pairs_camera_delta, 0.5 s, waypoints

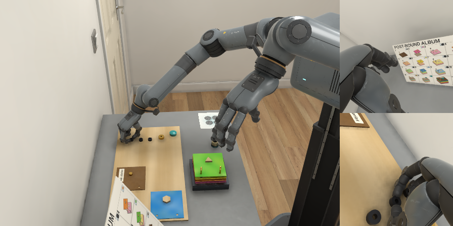R -173 121 1575, 4 82 57, -85 33 -42, 4, tips 17 30 107, 25 58 109, 6 44 70, -13 40 62. L 152 33 800, 3 82 58, 79 -37 49, 96, tips 17 13 122, 29 -106 123, 6 -107 125, -18 -107 121. Base. Camera 1858, -3 -82 -58

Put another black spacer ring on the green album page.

R: position x=+0 y=-10 z=-7 rotation rx=+0.2 ry=+0.0 rz=-0.1 grip=-4 thumb thumb_x=+1 thumb_y=+5 thumb_z=-1 index index_x=+0 index_y=-5 index_z=-2 middle middle_x=+0 middle_y=+0 middle_z=-5 ring ring_x=+0 ring_y=+1 ring_z=-4 | L: position x=+0 y=+0 z=+0 | base forward=+0 left=+0 turn_left=+0.0
